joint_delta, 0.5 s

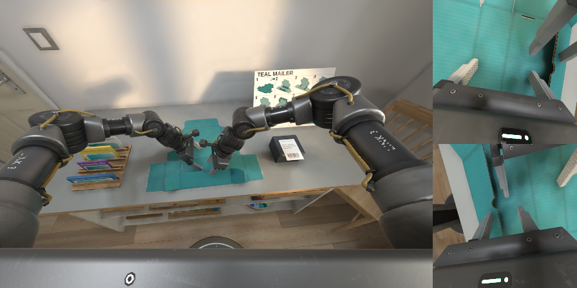R joints 85 9 -117 93 -40 -3 75, 470 25 43, -2 39 -92, 99 12 3, 53. L joints 73 28 -103 86 -39 2 60, 536 82 18, 5 -53 -85, -100 -9 0, 110. Torso joints 776. Base. Head 0 53. Camera 118 -1 665, 61 0 -79, 0 -100 0

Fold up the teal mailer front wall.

R485494490487512470487499 L495496497494502498496501 T498 B500500500
